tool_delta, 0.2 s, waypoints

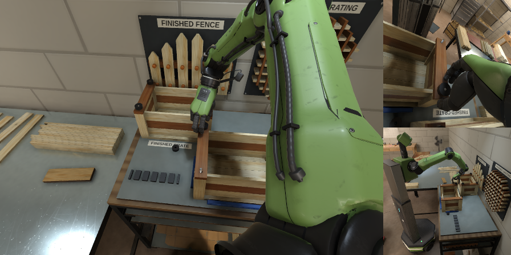R 44 472 459, 1 100 5, -49 5 -87, 47, tips 15 16 124, 24 78 125, 7 78 125, -10 40 66. Base. Head -35 47. Camera 1517, 0 73 68, 100 0 0

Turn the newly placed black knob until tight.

R501501503500500500500t500500500i500500500m500500500r500500500 B500500500
